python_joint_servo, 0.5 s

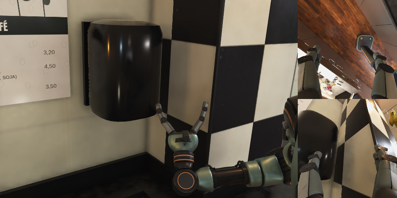R joints -23 45 111 83 98 -3, 347 -558 1320, 13 -64 75, -99 -13 6, 126, tips 0 -75 145, 12 74 147, -12 75 147. L joints 29 112 103 -62 113 -77, 324 497 1451, 0 0 -100, 0 -100 0, 126, tips 0 75 145, 12 -74 147, -12 -74 147. Torso joints 879. Camera 300 339 1606, 16 -95 -28, -98 -18 4
right.servo_j([-0.399, 0.793, 1.934, 1.448, 1.709, -0.050])
right.gripper.move(0.126)
right.move_thumb(0.000, -0.075, 0.145)
right.move_index(0.012, 0.074, 0.147)
right.move_middle(-0.012, 0.075, 0.147)
left.servo_j([0.501, 1.953, 1.794, -1.089, 1.979, -1.345])
left.gripper.move(0.126)
left.move_thumb(0.000, 0.075, 0.145)
left.move_index(0.012, -0.074, 0.147)
left.move_middle(-0.012, -0.074, 0.147)
torso.move(0.879)

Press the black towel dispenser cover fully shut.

right.servo_j([-0.481, 0.694, 2.054, 1.321, 1.709, -0.111])
right.move_middle(-0.012, 0.074, 0.147)
left.servo_j([0.497, 1.956, 1.794, -1.087, 1.975, -1.346])
